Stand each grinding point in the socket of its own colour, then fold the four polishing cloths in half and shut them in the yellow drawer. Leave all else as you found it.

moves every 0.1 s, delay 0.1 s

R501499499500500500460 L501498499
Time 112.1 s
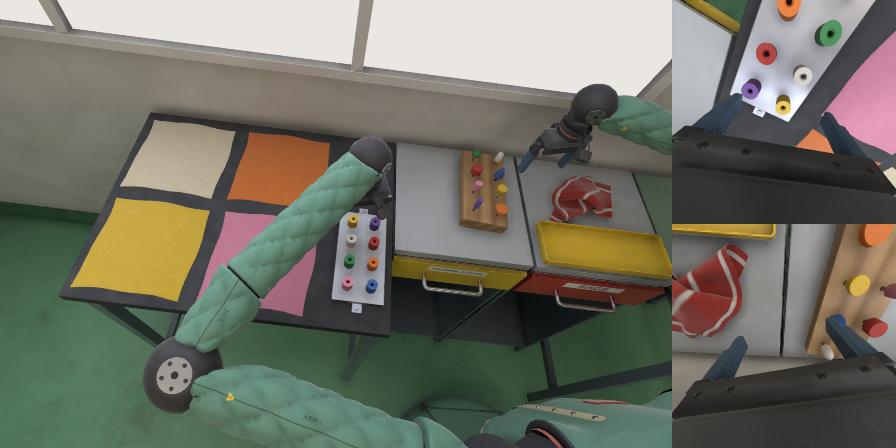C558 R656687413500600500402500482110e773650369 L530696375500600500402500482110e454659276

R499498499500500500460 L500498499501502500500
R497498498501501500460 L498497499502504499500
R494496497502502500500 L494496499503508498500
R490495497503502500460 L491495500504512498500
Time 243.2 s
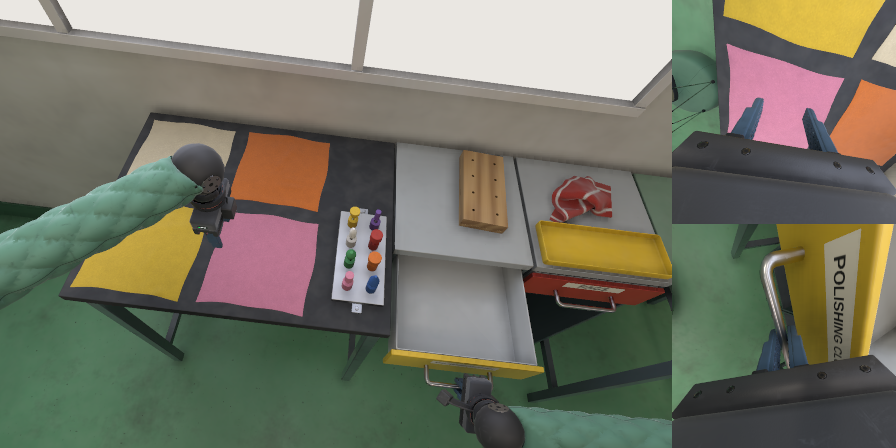C558 R595742283505588547509453588012e710656234 L452683355500600500510500599056e365622263

R502500492
R502500492
R502500492
R502500492
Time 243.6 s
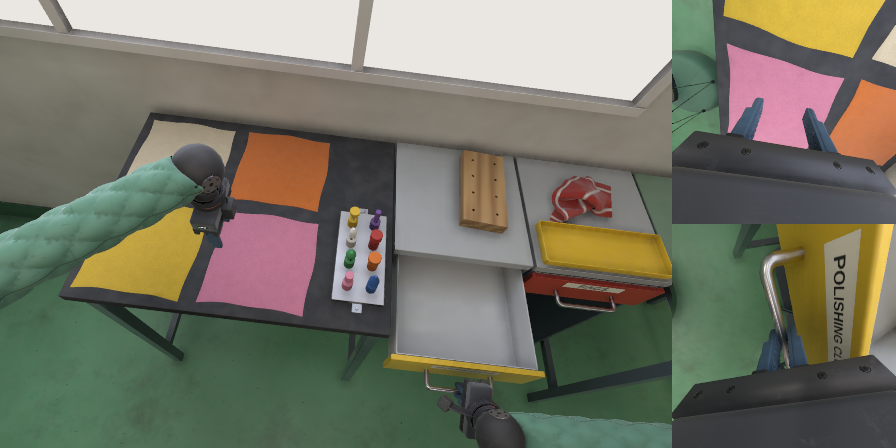C558 R595742281505588547509453588012e710656233 L452683355500600500510500599056e365622263

R502500491
R502500491
R502500492
R502500492
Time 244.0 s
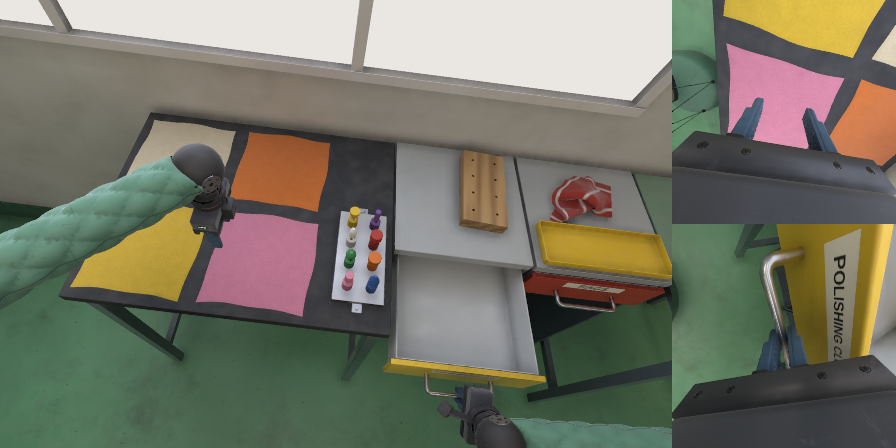C558 R594742278505588547509453588012e711657233 L452683355500600500510500599056e365622263

R502500492e501498501
R502500491e501498501
R502500493
R503500495
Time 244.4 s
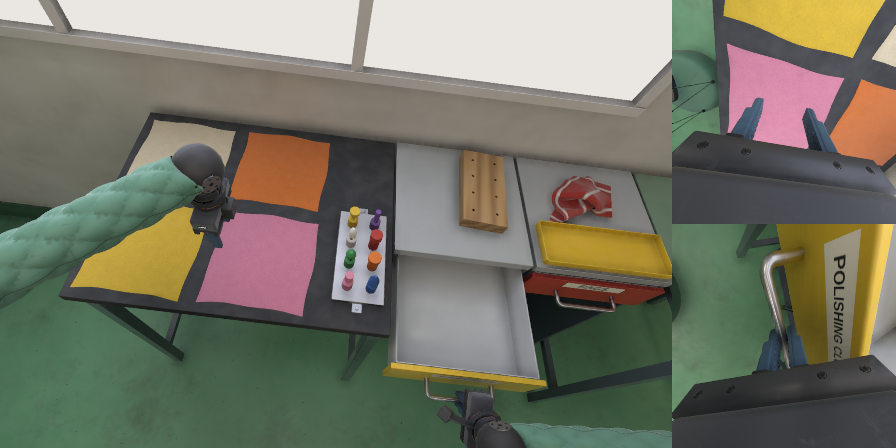C558 R594742276504588547509453588012e711657232 L452683355500600500510500599056e365622263

hold
hold
R501499499500500500500
hold
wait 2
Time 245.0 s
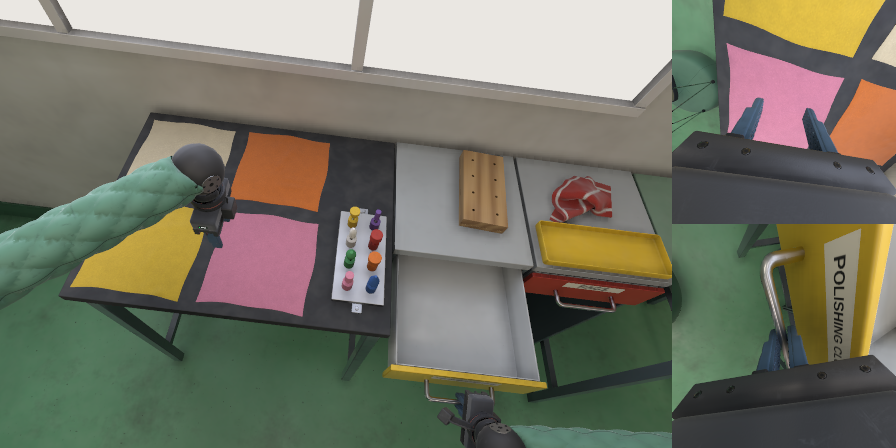C558 R594742276504588547509453588012e711657232 L452683355500600500510500599056e365622263

R500499499
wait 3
R500499499500500500520
hold
hold
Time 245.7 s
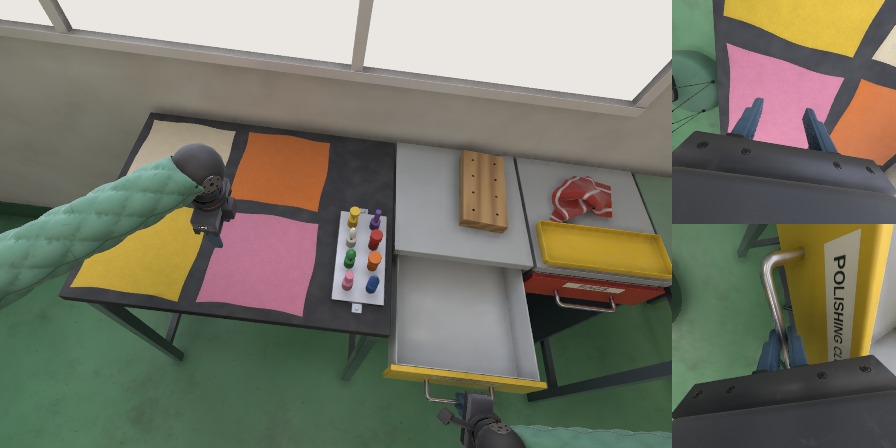C558 R594742276504588547509453588022e711657233 L452683355500600500510500599056e365622263

hold
hold
hold
R502496497497500500500 L500499499
R503493494494500500500 L500500499
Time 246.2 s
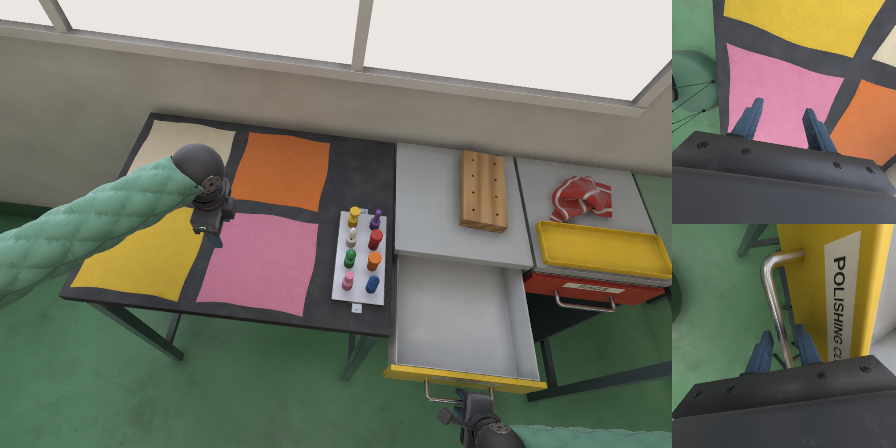C558 R594742275504589546509454588032e711657233 L452683355500600500510500599056e365623263

R502486493489500501500 L500501499
R500480493486500502500 L501502498
R498470496484500502500 L500502498
R498463500484500502500e498471512 L500503499
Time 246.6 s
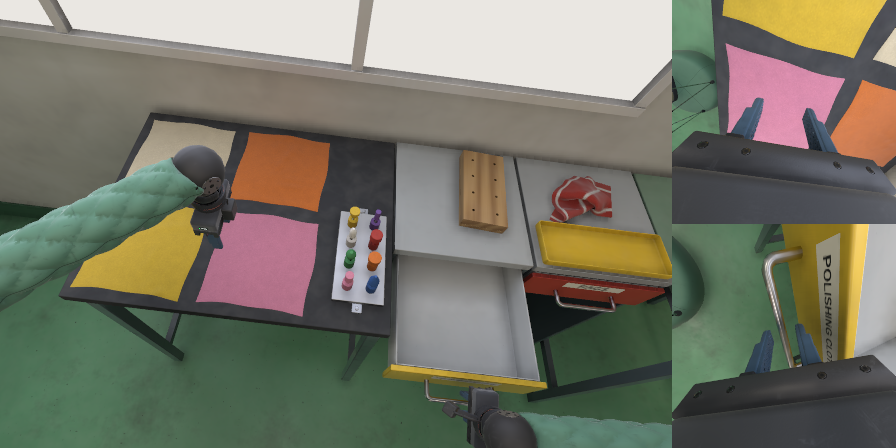C558 R594734273503596529509471595032e712650233 L452685355500600500510500599056e365623263

R497457504484500502500 L500503499
R495455507485500502524 L501503499
R489457512488500501500 L500502498
R483460517492500500500 L500502498
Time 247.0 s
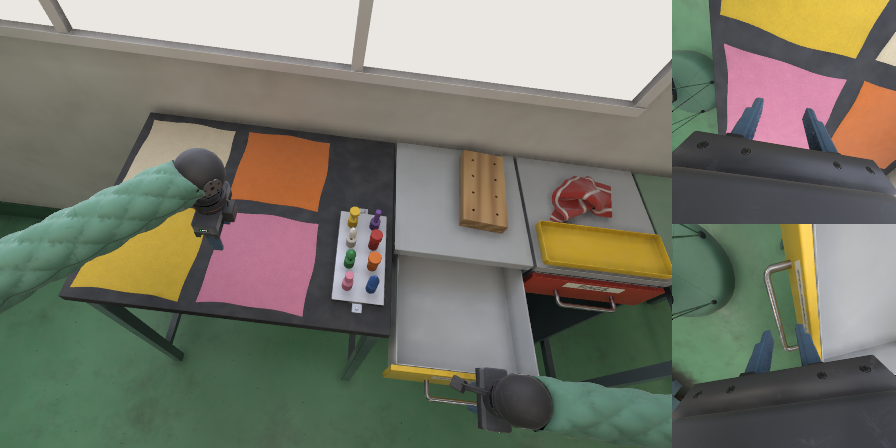C558 R592717276501600509510491599042e711638239 L452687355500600500510500599056e365624263

R478463521495500500500e480481535 L500503499
R475467522497500500500 L501503499
R473467523498500500500 L501502499
R473467522498500501500 L500502498
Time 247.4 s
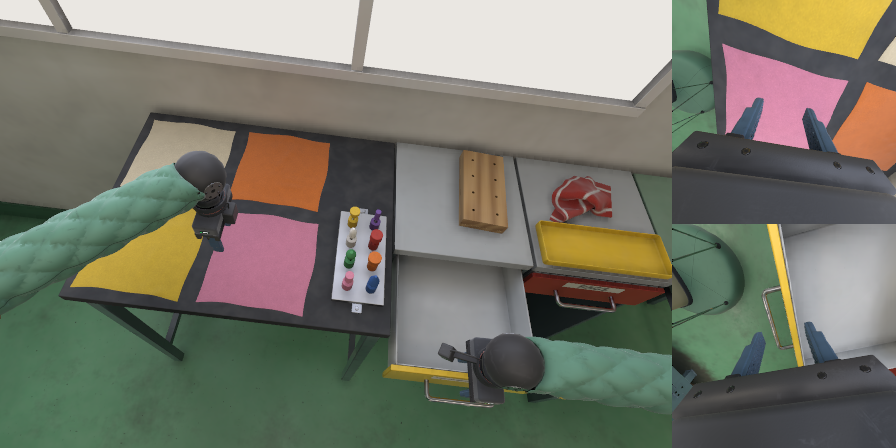C558 R582703285501600503510497599056e702631253 L452688355500600499510501599056e365624263

R473466523498500501500 L501502498
R474467524498500500500 L501502498
R471471524498500500500e471486532 L501502499e505503506
R469476524e469488532 L500503499e503502506
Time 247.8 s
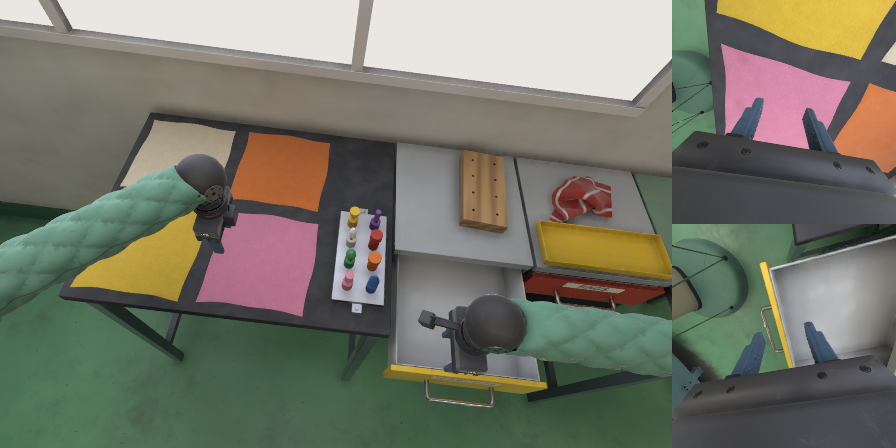C558 R570690295501600500510500600056e692625265 L452690354500600500510500599056e365625263

R465481524e466492533 L501503499
R463485524e463496533 L501502499
R462488525e461496532 L501502499
R463489525 L500502499
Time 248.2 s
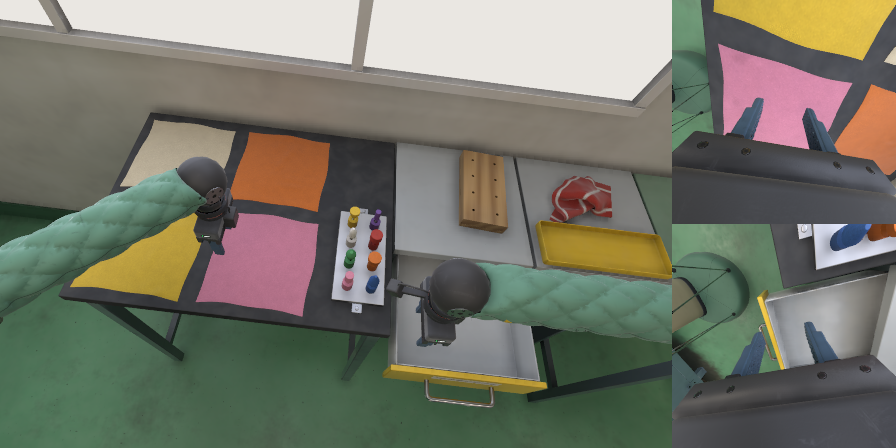C558 R554683306501600499510501600056e677621278 L452692355500600500510500599056e365625263

R463488524 L501502498
R463487524 L501501498
R462488525 L501502498
R461489526 L501503499
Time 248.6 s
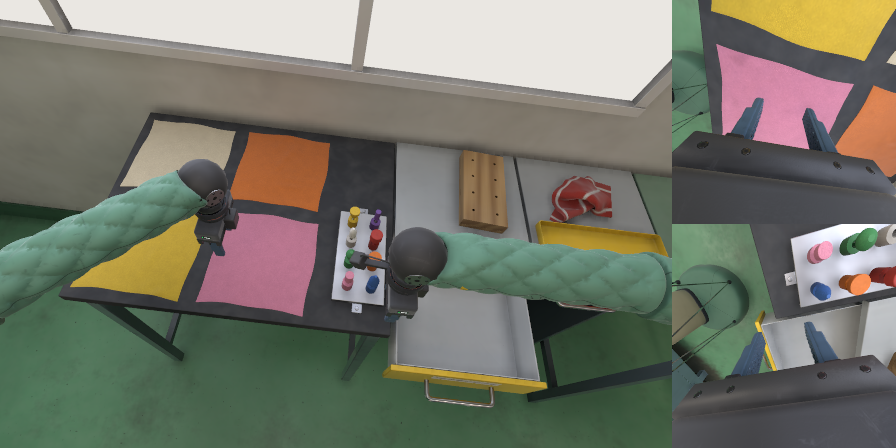C558 R538679317501600499510501600056e661619289 L452694354500600500510500599056e365626263

R462492526 L501503499
R462496527e459501520 L501503499
R463501527e457503519 L501502498
R463504528e455506518 L501502498
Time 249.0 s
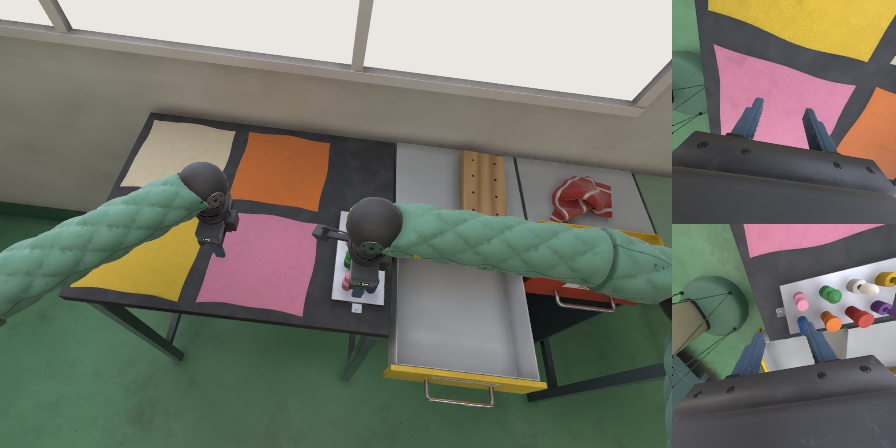C558 R522677328501600499510501599056e644618296 L452696355500600500510500599056e365626263

R463506528e456507516 L501502498
R463506529 L501502499
R464505529 L501502499
R465506528 L501502499
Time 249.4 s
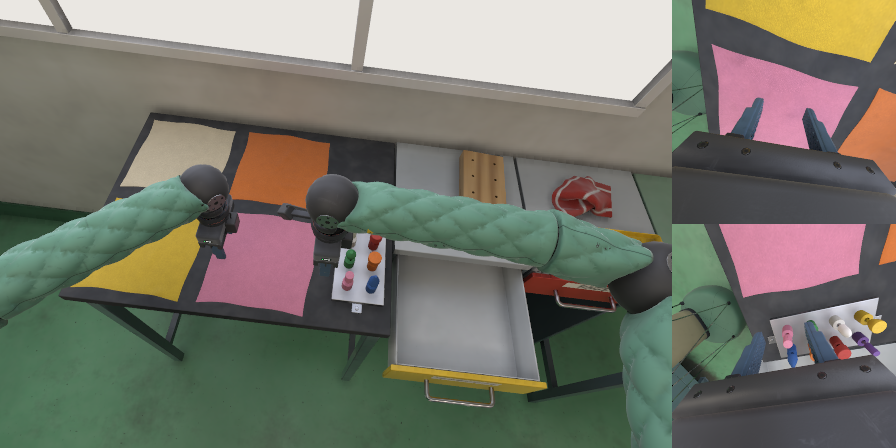C558 R506681341501600499510501599056e626620302 L452697354500600500510500599056e365627263

R468508525 L501502499
R473513521 L501502499
R484521513 L501502498
R494528505 L501502498
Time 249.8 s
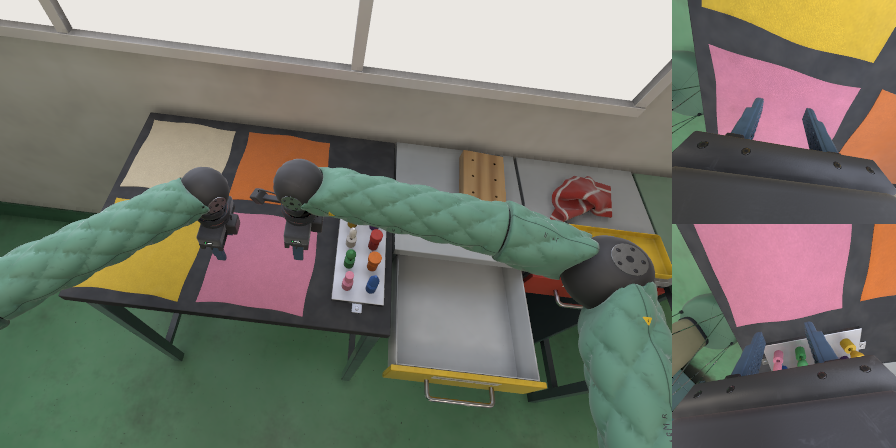C558 R495687350501600499510501600056e613623305 L452699354500600500510500599056e365628263

R500531500 L501502499
R501531499 L501502499
R502525499 L500501499
R501516499 L500500499
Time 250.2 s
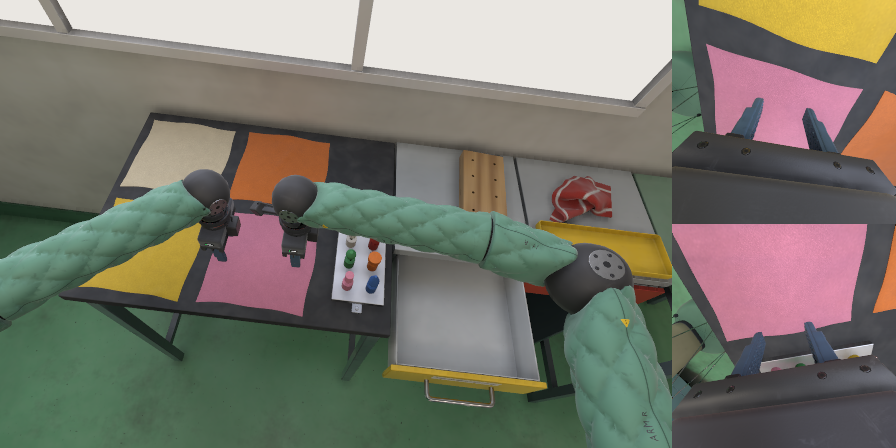C558 R494699350500600500510500600056e612630305 L452701354500600500510500599056e365628263

R501507499
L501499498
hold
hold
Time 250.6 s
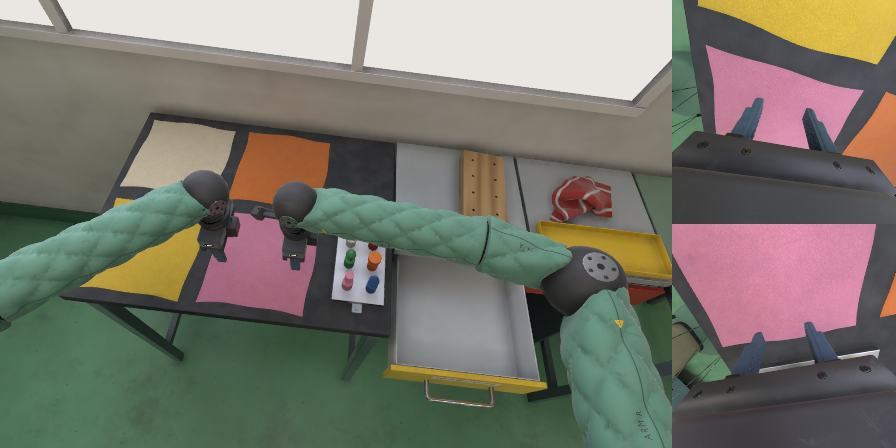C558 R494701350500600500510500600056e612631305 L451701354500600500510500599056e365628263

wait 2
R501502498 L501501500
R500506498 L501505500
R500511498 L501511500
R500513499 L501514500501500500500
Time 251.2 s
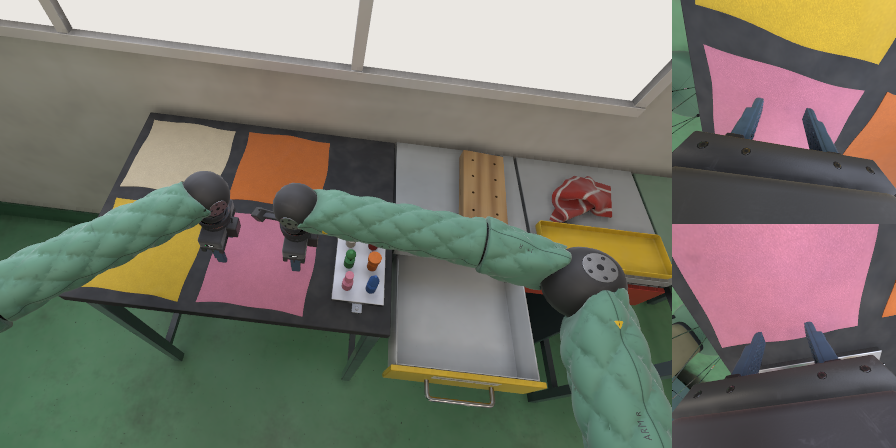C558 R494703350500600500510500600056e612633305 L451703355500600500510500599056e365629264

R500515498 L502516500
R500515498500500501500 L502515500e506506507
R500512498 L501513500e506505507
R501507498 L501507500e505505506
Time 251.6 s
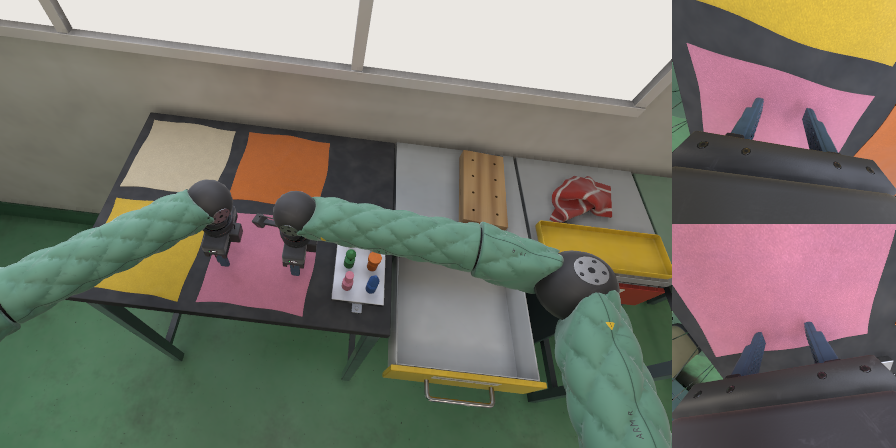C558 R494710350500600499510501599056e611636305 L452710355500600500510500599056e366631264

R500503498 L501503499e505506506
L501499499e504504505
Le504502505
hold
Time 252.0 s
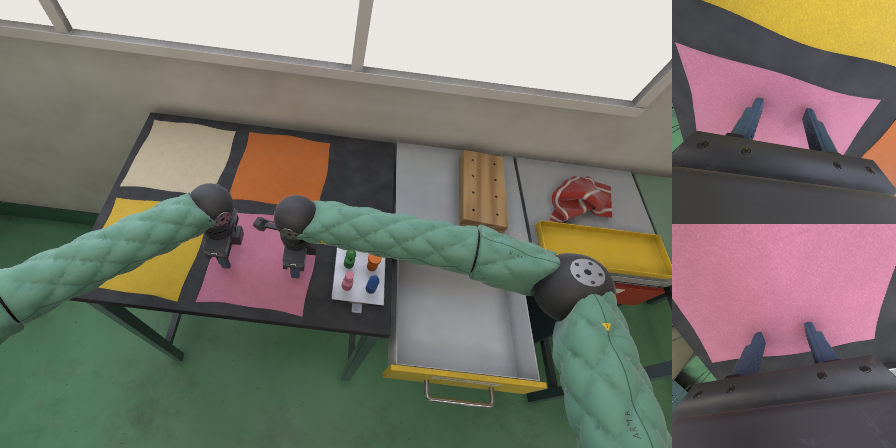C558 R494712350500600500510500600056e611637305 L452712355500600500510500599056e366632265

R501498499
hold
R501499499 L501499499
R501501499 L501500499
R501502499 L501501499
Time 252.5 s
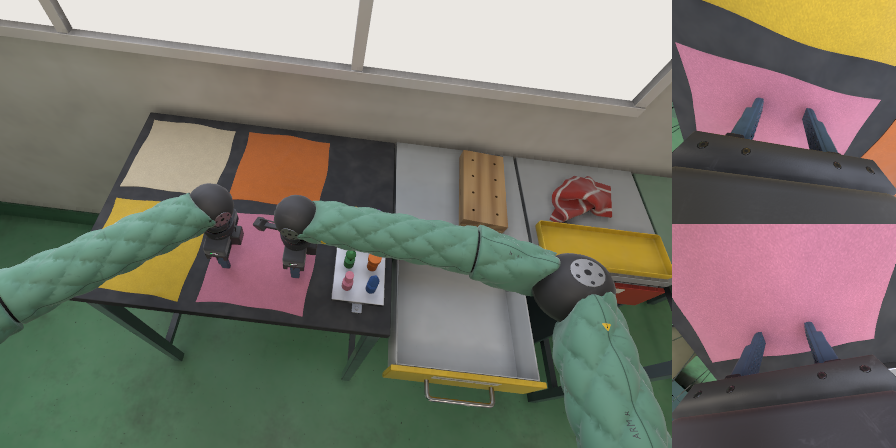C558 R494712350500600500510500600056e611637305 L452712355500600500510500599056e366632265

R501502499 L501501499
R501501499 L501501499
R501501498 L501501499
R501502498 L501502499
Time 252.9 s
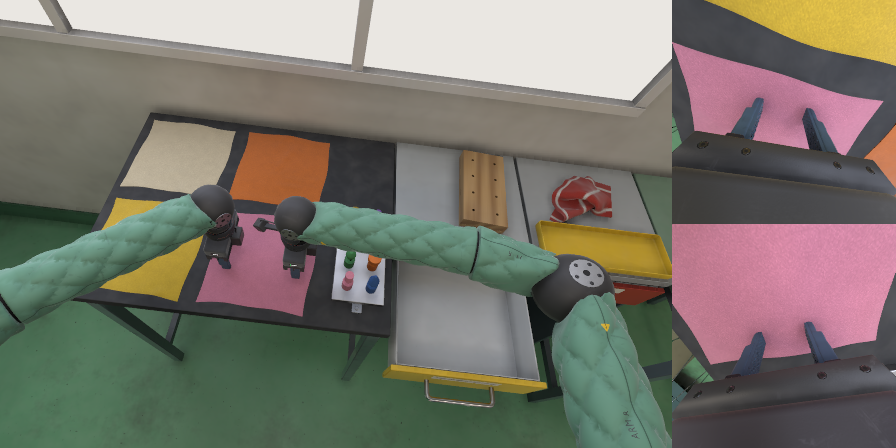C558 R494713350500600500510500600056e611638305 L452713355500600500510500599056e366632265

hold
R501502499500500500490 L501501499500500500490
R501502499500500500490 L501501499500500500490
R501502498500500500490 L501501499500500500490
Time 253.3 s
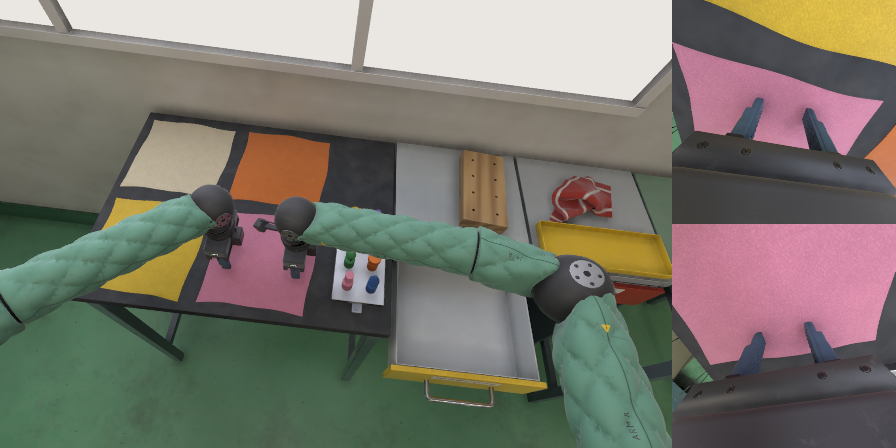C558 R494713350500600500510500600055e611638305 L452713355500600500510500599056e367632265

hold
hold
R501501499500500500503
R501501499500500500495 L501501499500499500494
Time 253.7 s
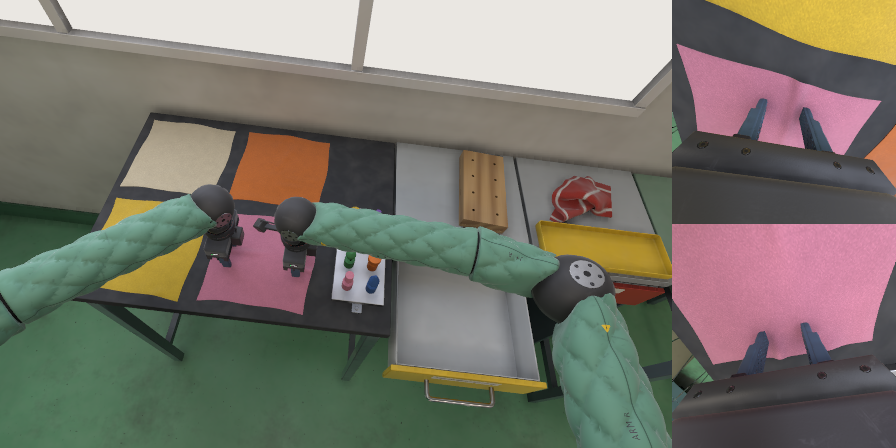C558 R494713350500600500510500600046e611638305 L452713355500600500510500599047e367632265

hold
R501502499
hold
R501501498500500500490 L500501498500500500492
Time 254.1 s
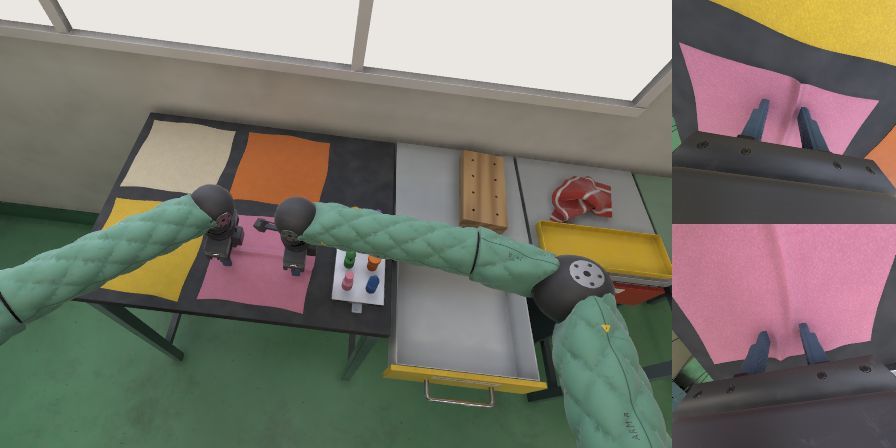C558 R494713350500600500510500600042e611638305 L452713355500600500509500600041e367632265

R501501498500500500490
hold
R501502499
R501502499500500500494 L501501499500500500493
R501501499
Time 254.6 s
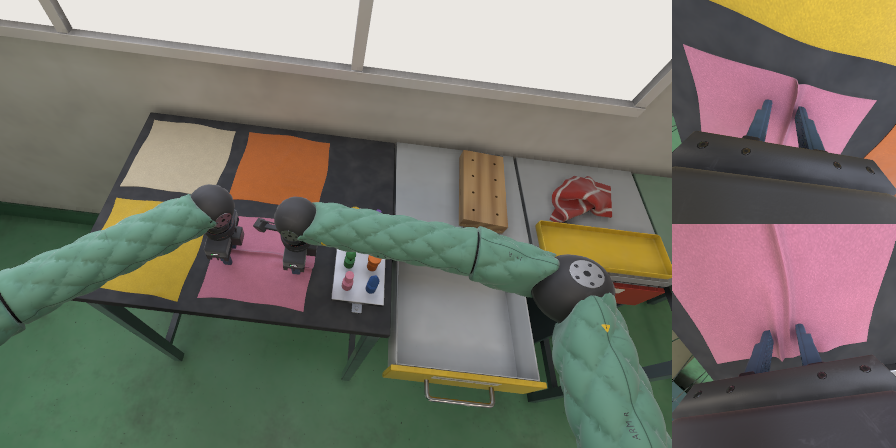C558 R494713350500600500510500600027e611638305 L452713355500600500509500600027e366632265

hold
hold
R501502498500500500492 L500501499500500500492
hold
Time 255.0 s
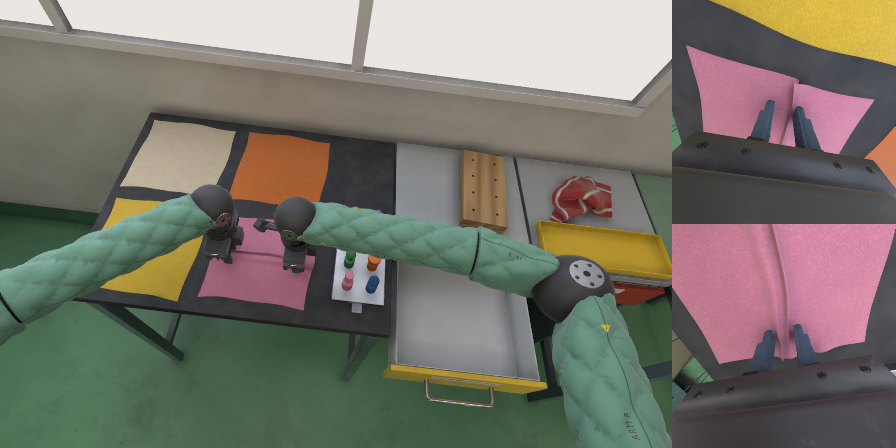C558 R494713350500600500510500600020e611638305 L452713355500600500509500600020e366632265

hold
R501501499
R501501499500500500493 L500501499500500500493
hold
R501502498
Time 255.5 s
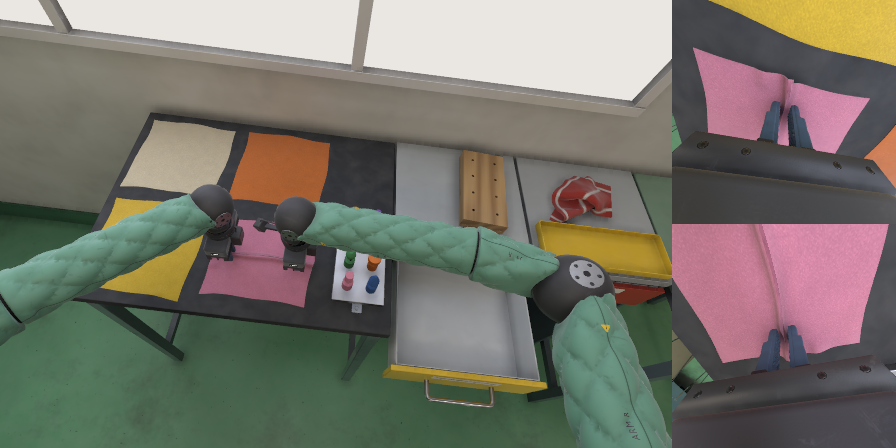C558 R494713350500600500510500600013e611638305 L452713355501600500510500600013e366632265

hold
R501501498500500500493 L501502498501500501493
R501501498500500500493 L501501498501500501493
R501502499 L500501498500500500500
hold
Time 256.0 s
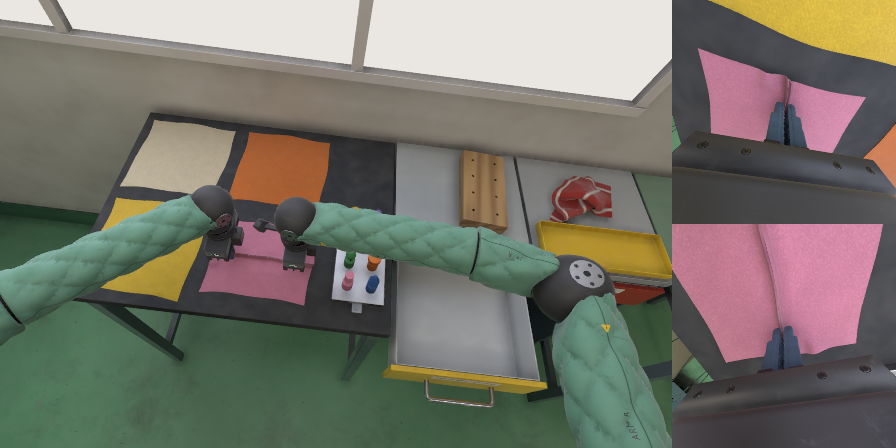C558 R494713350500600500510500600003e611638305 L452713355500600501509499600003e366632265

hold
R501501499
L501502499
hold
hold
R501502498 L500501499
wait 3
R501501499
hold
hold
R501502498
hold
hold
L501502499
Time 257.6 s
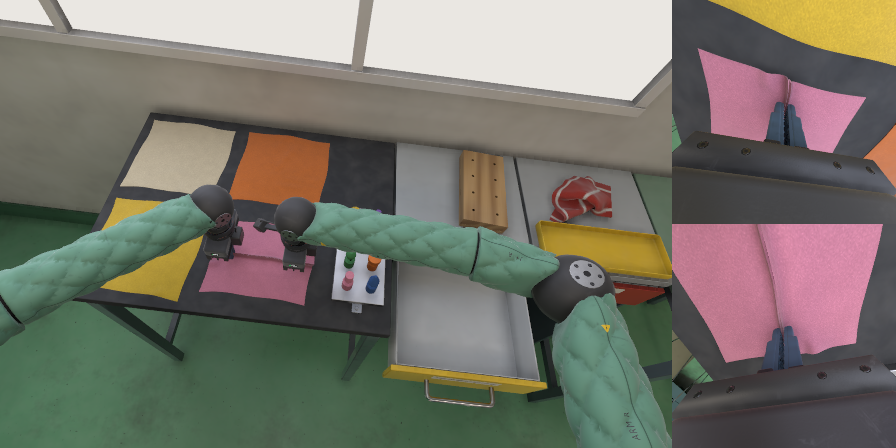C558 R494713350500600500510500599003e611638305 L452713355500600500510500600003e366632265

R501501499
hold
R501502498 L500501499
hold
hold
hold
R501501499
hold
hold
R501502498
hold
hold
L501502499
R501501499
hold
R501502498 L500501499
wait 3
R501501499
hold
hold
R501502498
hold
L501502499
hold
R501501499
L500501499
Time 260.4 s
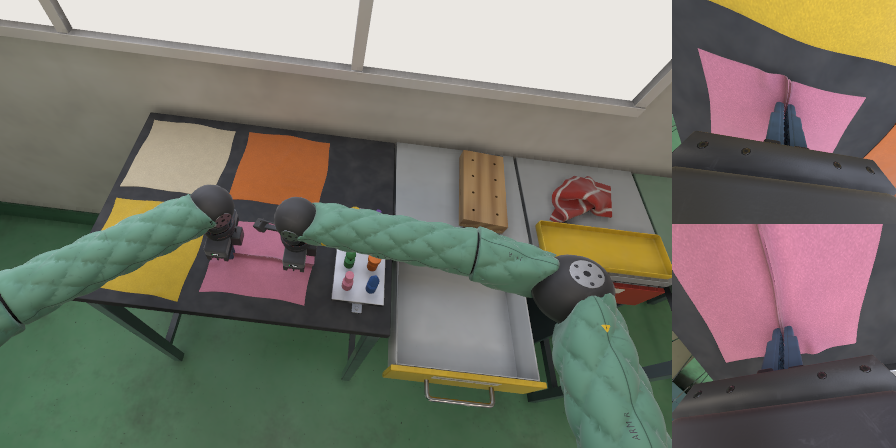C558 R494713350500600500510500599003e611638305 L452713355500600500510500600003e366632265

R501502498
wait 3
R501501499
hold
hold
R501497499 L501497498
R501491499 L501491498
R501482499 L501482498
R501473498500500500500 L501474498
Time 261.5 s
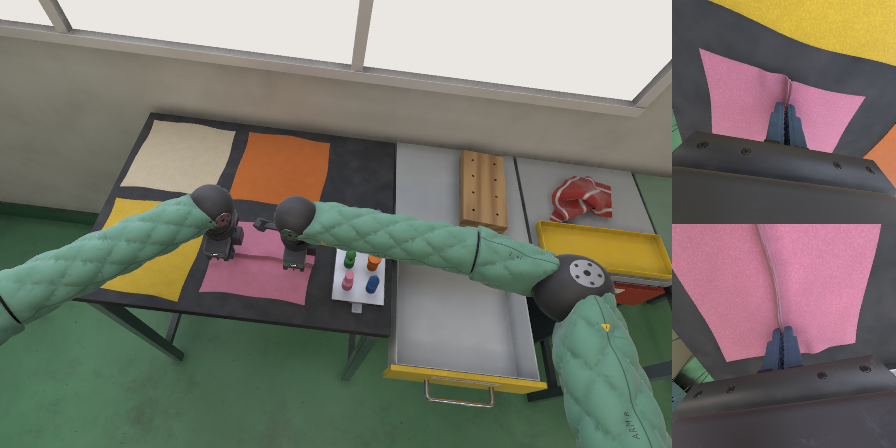C558 R494711350500600500510500600003e612636305 L452711355500600500509500600003e366632264

R501469498 L501470498
R501471499 L500470498
R501471500 L500471499
R501472500e494496501 L500472499e503491505
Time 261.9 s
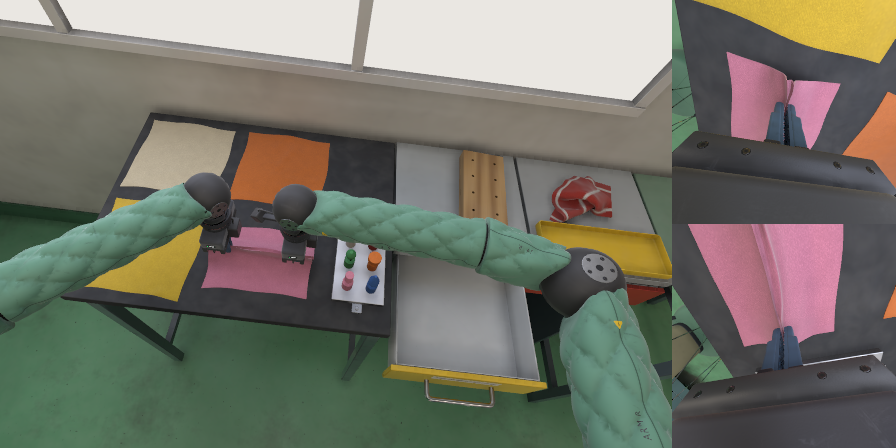C558 R494700350500600500510500600003e612630305 L452700355500600501510499600003e365629263

R501471500e494490501 L501471499e503494504
R501472499 L501470498e503493505
R501470499 L501471498e504491504
R501472498499500499500 L501471498
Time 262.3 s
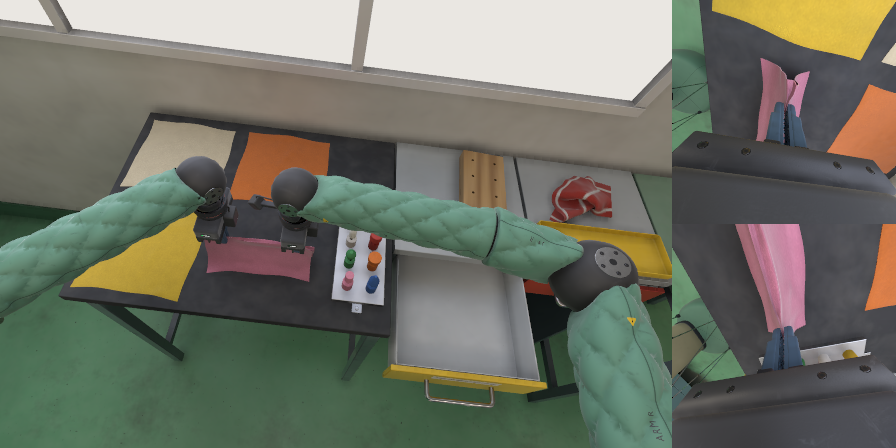C558 R494689350500600500510500600003e613624305 L452688355500600501509499600003e365624263

R501470499 L501470498
R501471500 L501471498499501501500
R501472500 L501472499
R501472500 L501473499
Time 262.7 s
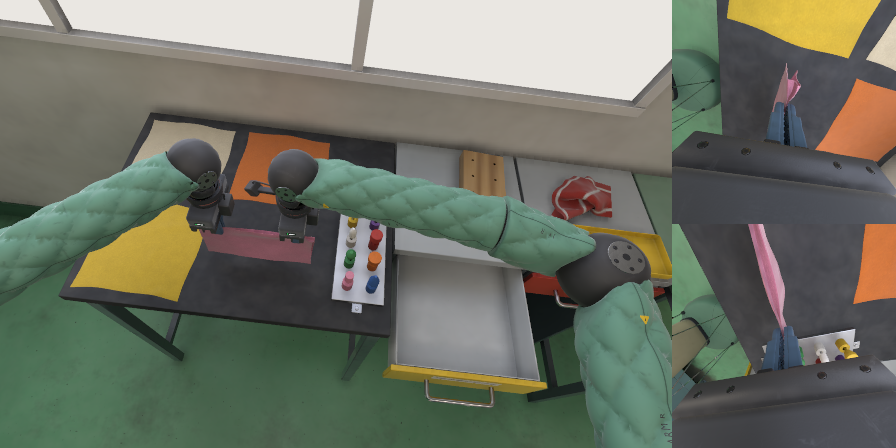C558 R494677350501600499510501599003e612618305 L452677354500600500510500599003e365621263

R501477499 L501477498
R501485498 L501484498
R501492499 L501491499
R501496499
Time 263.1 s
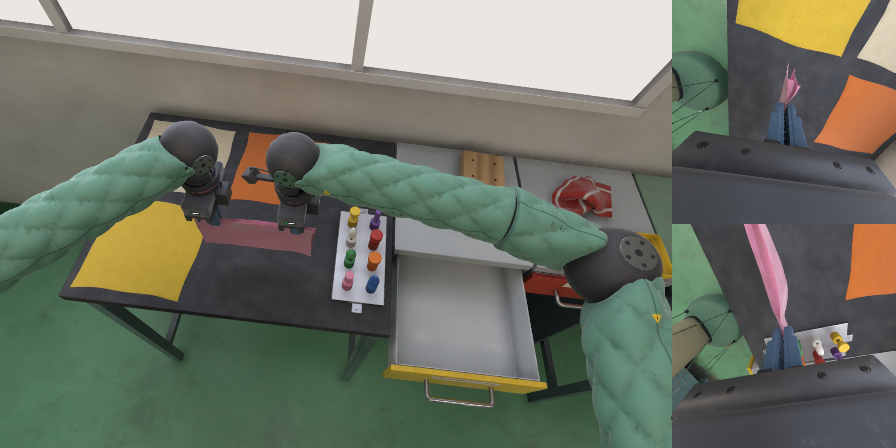C558 R494669350501600499510501599003e612615305 L452669354500600500510500599003e365619263

hold
hold
hold
hold
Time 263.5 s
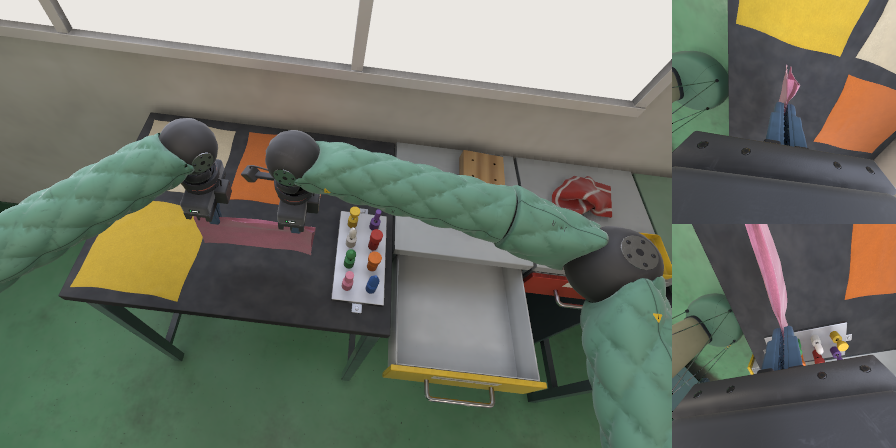C558 R494669350501600499510501599003e612615305 L452669355499600500510500599003e365619263

hold
hold
R502498499
hold
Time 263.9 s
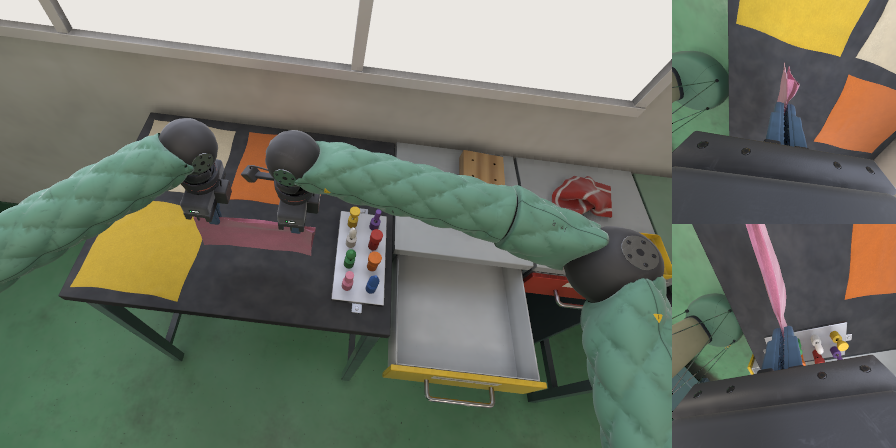C558 R494669350501600499510501599003e612615305 L452669354499600500510500599003e365619263

hold
hold
hold
hold
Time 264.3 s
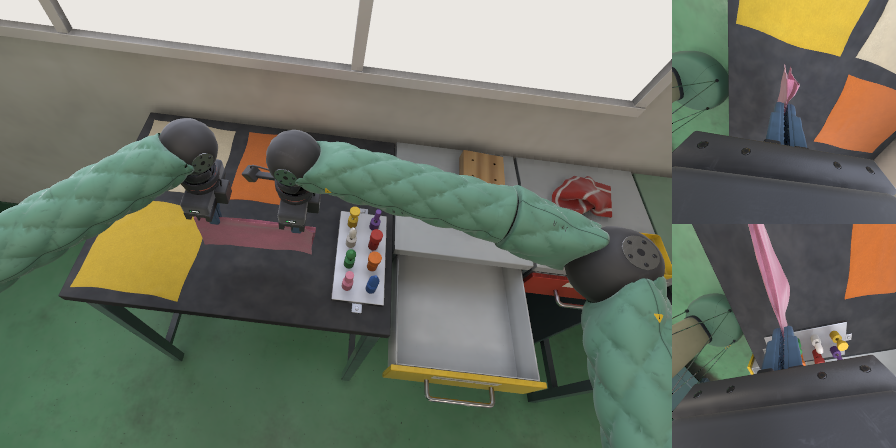C558 R494669350501600499510501599003e612615305 L452669354500600500510500599003e365619263

hold
hold
hold
hold
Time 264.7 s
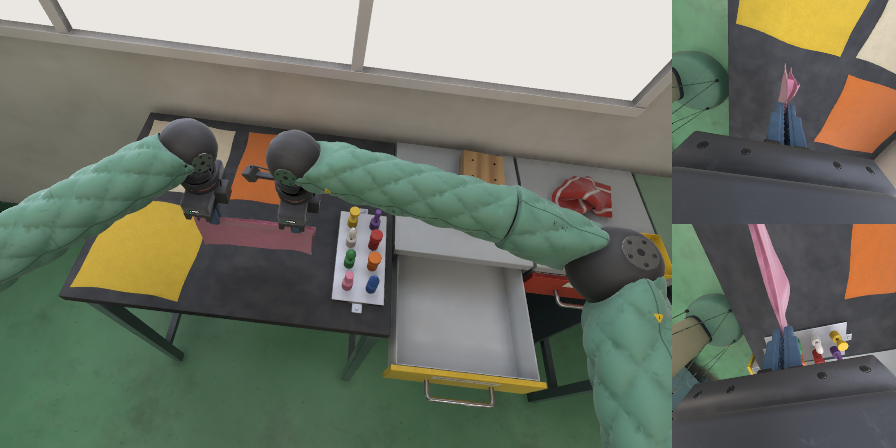C558 R494669350501600499510501599003e612615305 L452669354500600500510500599003e365619263

R505493497 L504493497
R510486495 L509485495
R517476493 L517475493e508493510
R524471490 L523470491501499499500e510490512
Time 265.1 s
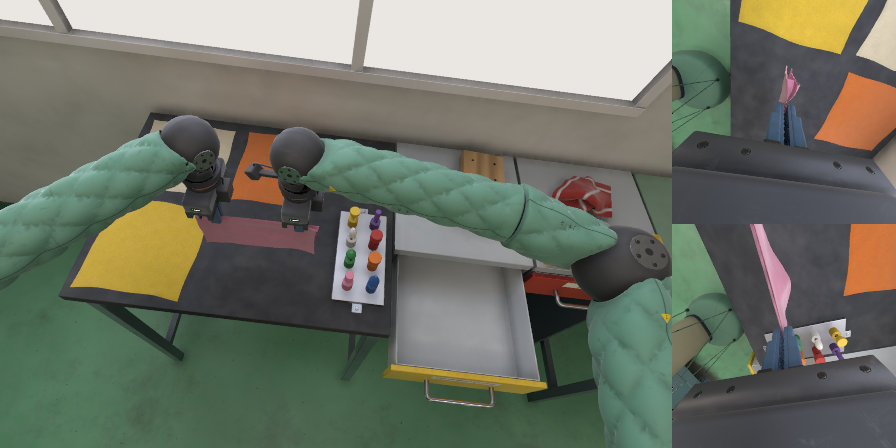C558 R497664349501600499510501599003e616612304 L455665353500600500510500599003e366617264

R531475490 L529473490e513490515
R536483490 L534481490500500500500e516495519
R540491492 L539490491e520498523
R542493493 L542494493e524497526
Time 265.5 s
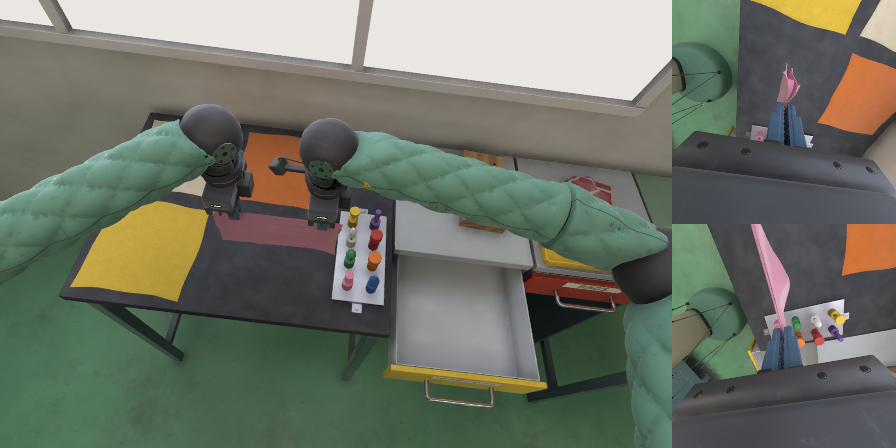C558 R511657346500600500510500600003e629609301 L468656350500600500510500600003e371613270

R543496492 L542496492e524496525
R543495491 L542495491
R543495490 L543495491
R544496490 L543497491
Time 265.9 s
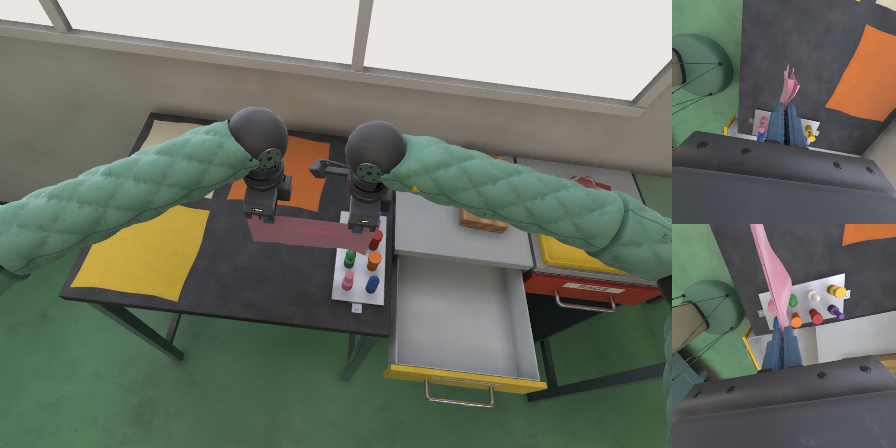C558 R526656343500600500510500600003e641609297 L483655347500600500510500600003e377611276

R544497492 L543497492
R543498494e531503485 L543498494e530497525
R544499495e531503483 L544498495e534496527
R544499495e531504483 L543498495e534498525
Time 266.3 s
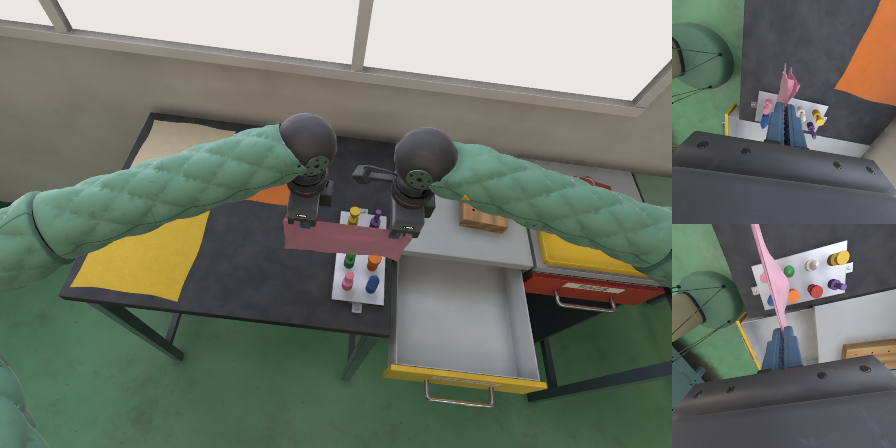C558 R546655341500600500510500599003e661609288 L504654345500600500510500600003e391609288

R543499495 L542499495e534500524
R543498495 L542499495e535499523
R543498495 L543499495
R544498495 L543499496
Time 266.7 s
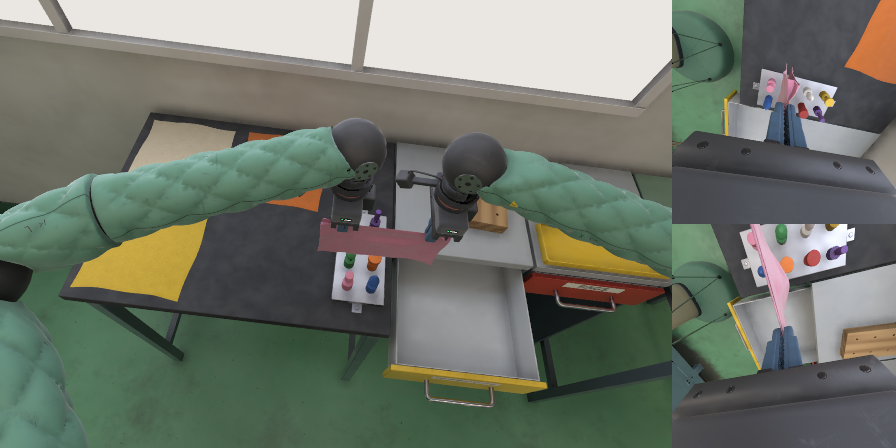C558 R564655339500600499510501599003e674610279 L521654343500600500510500600003e404607297

R544499495 L544499496
R543499495 L543500496e540500520
R543499495 L542500495e539499518
R543498495 L543499495e542500518
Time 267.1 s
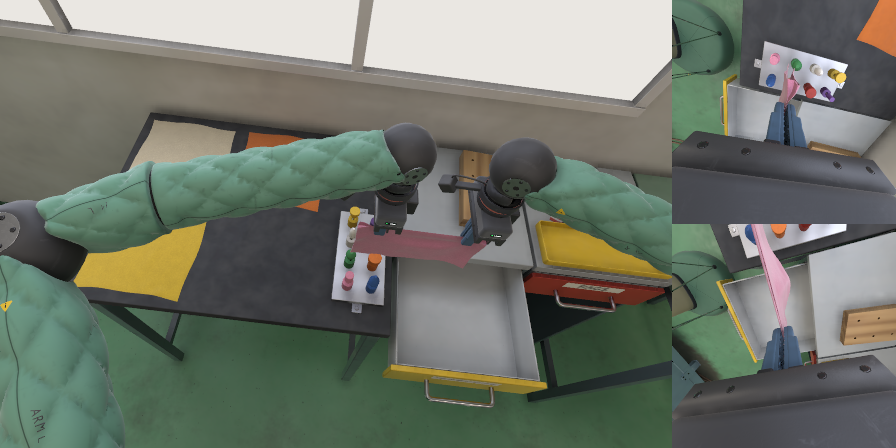C558 R582655338500600499510501600003e687612269 L539654342500600500510500600003e418606304

R542500496 L543500496e542502517
R542502497 L542502497
R540507498 L539507498
R539511500e517509481 L539512500
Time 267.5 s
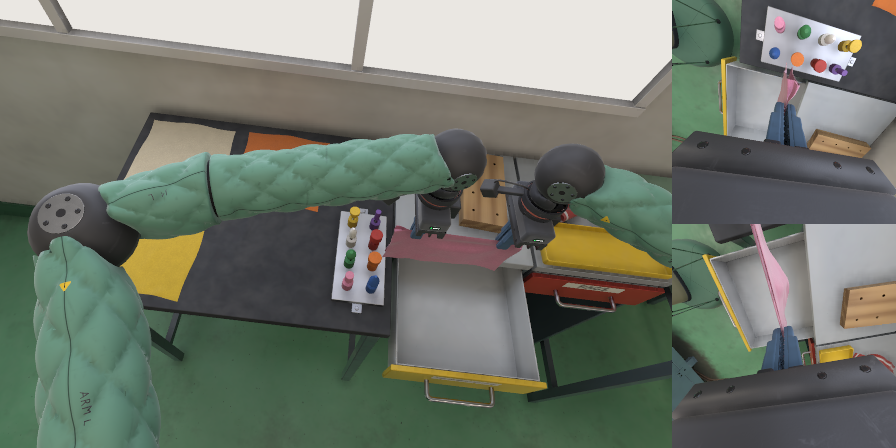C558 R599657337500600499510501600003e697614258 L557656341500600500510500600003e434606310

R538514501e516508481 L538516502
R537515501 L537517502e539509510
R537515501 L537517501
R536516501 L536517502
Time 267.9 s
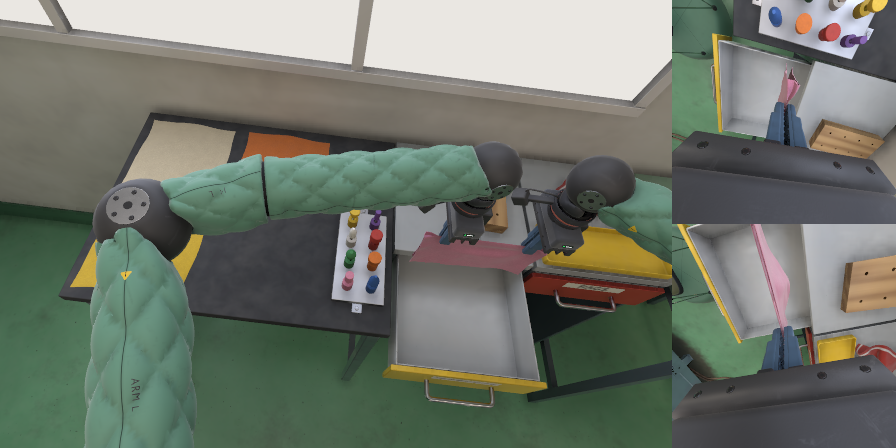C558 R615663338500600499510501600003e704617249 L573662342500600500510500600003e449608314

R532519502 L532520502
R525521503 L525522503
R513524504 L514525505
R504528505 L504530506e514520503
